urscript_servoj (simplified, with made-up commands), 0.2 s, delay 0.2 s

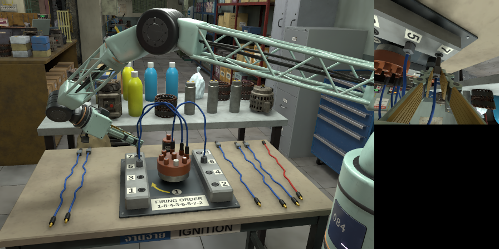R joints 29 75 56 -41 91 -37, 675 -605 134, -75 -33 -57, 40 -92 0, 20. Torso joints 238. Base. Camera 675 586 655, -17 -92 -35, -99 17 3
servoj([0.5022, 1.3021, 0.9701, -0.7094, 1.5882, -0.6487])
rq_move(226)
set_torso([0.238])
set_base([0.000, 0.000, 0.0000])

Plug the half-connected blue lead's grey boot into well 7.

servoj([0.5033, 1.3087, 0.9693, -0.7100, 1.5819, -0.6452])
rq_move(255)
set_base([0.000, 0.000, -0.0001])
